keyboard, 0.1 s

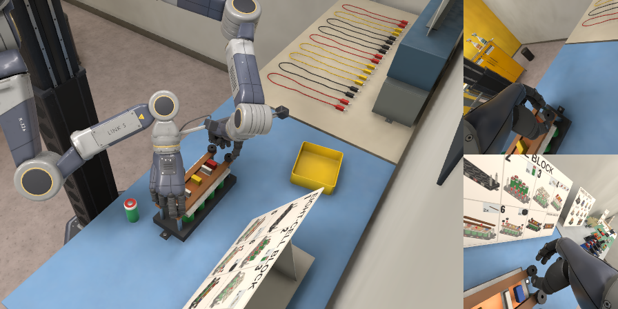R -91 749 534, 0 100 0, 12 0 -99, 31, tips 15 24 124, 24 70 125, 6 70 125, -10 40 66, -22 39 60. L 33 748 716, 0 100 0, 47 0 -88, 31, tips 15 -24 124, 24 -70 125, 6 -70 125, -10 -40 66, -22 -39 60. Base. Camera 889, 4 73 68, 100 -5 0

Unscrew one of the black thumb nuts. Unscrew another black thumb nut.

R> d1 f3 e2 L> f3 q3
